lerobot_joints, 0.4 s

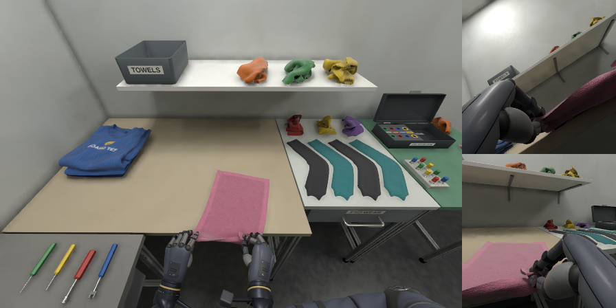R joints 22 30 -98 114 -62 -98 136, 369 -49 39, 73 32 -60, 66 -53 53, 1, tips 15 38 124, 21 53 126, 3 57 127, -13 47 122, -28 49 109. L joints -20 32 -43 102 -124 -50 136, 388 125 25, 89 -19 -41, -40 9 -91, 0, tips 14 -40 124, 22 -51 126, 2 -47 124, -12 -47 122, -28 -49 109. Torso joints 728. Base. Head 0 43. Camera 133 0 645, 73 0 -68, 0 -100 0
{"right_j1.pos": 21.7, "right_j2.pos": 29.7, "right_j3.pos": -98.4, "right_j4.pos": 114.5, "right_j5.pos": -61.9, "right_j6.pos": -97.7, "right_j7.pos": 136.4, "right_grip.pos": 2, "right_thumb_x.pos": 14.6, "right_thumb_y.pos": 38.5, "right_thumb_z.pos": 123.8, "right_index_x.pos": 21.0, "right_index_y.pos": 52.6, "right_index_z.pos": 126.3, "right_middle_x.pos": 3.0, "right_middle_y.pos": 57.3, "right_middle_z.pos": 127.2, "right_ring_x.pos": -12.8, "right_ring_y.pos": 47.4, "right_ring_z.pos": 121.8, "right_little_x.pos": -27.5, "right_little_y.pos": 48.8, "right_little_z.pos": 109.1, "left_j1.pos": -19.5, "left_j2.pos": 32.1, "left_j3.pos": -42.9, "left_j4.pos": 102.3, "left_j5.pos": -124.4, "left_j6.pos": -50.2, "left_j7.pos": 136.4, "left_grip.pos": 0, "left_thumb_x.pos": 13.5, "left_thumb_y.pos": -40.4, "left_thumb_z.pos": 124.2, "left_index_x.pos": 21.9, "left_index_y.pos": -50.8, "left_index_z.pos": 125.8, "left_middle_x.pos": 2.3, "left_middle_y.pos": -47.2, "left_middle_z.pos": 124.3, "left_ring_x.pos": -12.3, "left_ring_y.pos": -46.9, "left_ring_z.pos": 121.6, "left_little_x.pos": -27.8, "left_little_y.pos": -49.1, "left_little_z.pos": 109.3, "t1.pos": 727.7, "forward.pos": 0.0, "left.pos": 0.0, "turn_left.pos": 0.0, "pan.pos": -0.1, "tilt.pos": 42.9}

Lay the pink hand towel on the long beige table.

{"right_j1.pos": 20.4, "right_j2.pos": 31.3, "right_j3.pos": -101.4, "right_j4.pos": 112.6, "right_j5.pos": -67.8, "right_j6.pos": -98.1, "right_j7.pos": 136.9, "right_grip.pos": 0, "right_thumb_x.pos": 19.3, "right_thumb_y.pos": 72.0, "right_thumb_z.pos": 106.2, "right_index_x.pos": 18.9, "right_index_y.pos": 28.9, "right_index_z.pos": 115.2, "right_middle_x.pos": 4.8, "right_middle_y.pos": 43.6, "right_middle_z.pos": 120.0, "right_ring_x.pos": -12.0, "right_ring_y.pos": 47.8, "right_ring_z.pos": 121.4, "right_little_x.pos": -27.0, "right_little_y.pos": 49.4, "right_little_z.pos": 109.0, "left_j1.pos": -19.5, "left_j2.pos": 32.2, "left_j3.pos": -42.9, "left_j4.pos": 102.3, "left_j5.pos": -124.4, "left_j6.pos": -50.2, "left_j7.pos": 136.5, "left_grip.pos": 0, "left_thumb_x.pos": 19.6, "left_thumb_y.pos": -74.8, "left_thumb_z.pos": 106.1, "left_index_x.pos": 18.6, "left_index_y.pos": -29.4, "left_index_z.pos": 115.9, "left_middle_x.pos": 4.8, "left_middle_y.pos": -38.7, "left_middle_z.pos": 119.8, "left_ring_x.pos": -12.3, "left_ring_y.pos": -47.0, "left_ring_z.pos": 121.7, "left_little_x.pos": -27.5, "left_little_y.pos": -49.3, "left_little_z.pos": 109.2, "t1.pos": 727.7, "forward.pos": 0.1, "left.pos": 0.0, "turn_left.pos": 0.0, "pan.pos": 0.1, "tilt.pos": 43.0}
